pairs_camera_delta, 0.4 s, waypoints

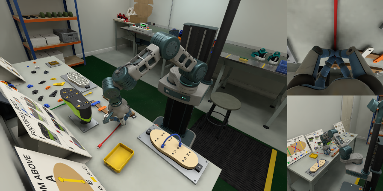R -117 131 830, 8 62 78, -31 -73 61, 10, tips 0 -15 155, 12 0 155, 0 14 155, -12 0 155. Base. Camera 609, 7 -82 -57

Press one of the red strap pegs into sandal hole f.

position x=+0 y=+5 z=+3 rotation rx=+0.0 ry=+0.0 rz=+0.0 grip=+9 thumb thumb_x=+0 thumb_y=+0 thumb_z=+2 index index_x=+2 index_y=+0 index_z=+3 middle middle_x=+0 middle_y=+6 middle_z=+2 ring ring_x=-2 ring_y=+0 ring_z=+2 | base forward=+0 left=+0 turn_left=+0.0
